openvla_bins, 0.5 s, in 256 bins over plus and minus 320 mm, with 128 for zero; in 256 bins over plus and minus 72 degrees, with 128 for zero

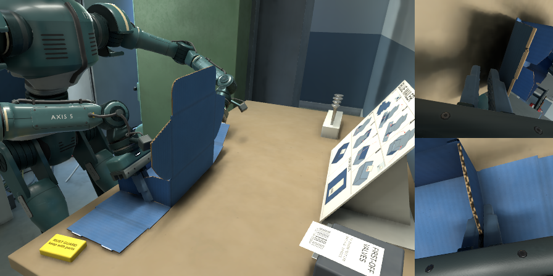R -140 138 678, 36 91 23, -44 38 -82, 3. L 6 -16 973, -33 87 -35, -29 -45 -85, 13. Base. Camera 1210, 2 -92 -39

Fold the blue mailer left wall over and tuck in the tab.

128 128 128 127 127 129 0 118 121 103 128 128 127 139 128 128 128
